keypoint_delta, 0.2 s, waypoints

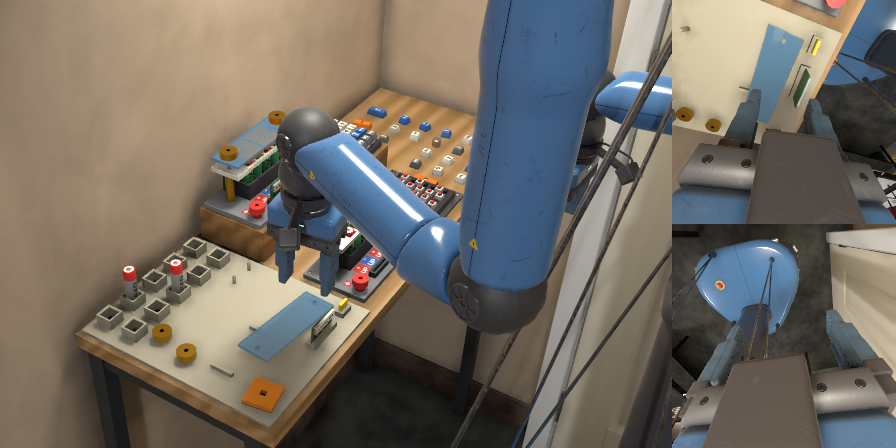R 363 777 1067, 0 100 0, 58 0 82, 94. L -15 773 918, 0 100 1, 91 0 -41, 52. Base. Camera 876, 2 60 80, 100 -3 0

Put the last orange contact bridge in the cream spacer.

R500500499 L467515412499500499498499498 B500500499
